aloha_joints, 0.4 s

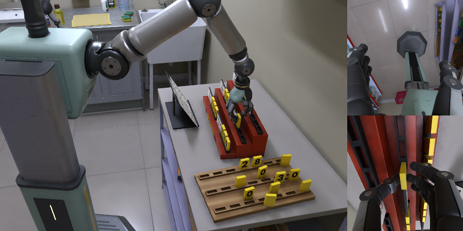R joints -2 129 -60 102 -25 27 -3, 233 -697 140, 0 -2 -100, -18 98 -2, 6, tips 0 -15 144, 23 18 147, 0 8 146, -23 18 147. L joints 156 33 -115 121 -75 53 -97, 382 151 433, 0 0 -100, 0 -100 0, 126, tips 0 76 145, 23 -74 147, 0 -74 147, -23 -74 147. Torso joints 794. Base. Camera -849 -524 890, 82 8 -57, 9 -100 0
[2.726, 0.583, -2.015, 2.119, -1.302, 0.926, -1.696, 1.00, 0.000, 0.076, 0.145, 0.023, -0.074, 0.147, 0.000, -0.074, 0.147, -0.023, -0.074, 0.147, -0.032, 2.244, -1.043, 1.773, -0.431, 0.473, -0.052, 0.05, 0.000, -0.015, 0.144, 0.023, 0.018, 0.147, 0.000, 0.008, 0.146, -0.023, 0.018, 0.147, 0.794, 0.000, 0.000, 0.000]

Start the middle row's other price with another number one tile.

[2.726, 0.583, -2.015, 2.119, -1.302, 0.926, -1.696, 1.00, 0.000, 0.076, 0.145, 0.023, -0.074, 0.147, 0.000, -0.074, 0.147, -0.023, -0.074, 0.147, -0.039, 2.224, -1.041, 1.767, -0.429, 0.458, -0.053, 0.00, 0.000, -0.010, 0.142, 0.023, 0.018, 0.147, 0.000, 0.000, 0.142, -0.023, 0.018, 0.147, 0.794, 0.000, 0.000, 0.000]
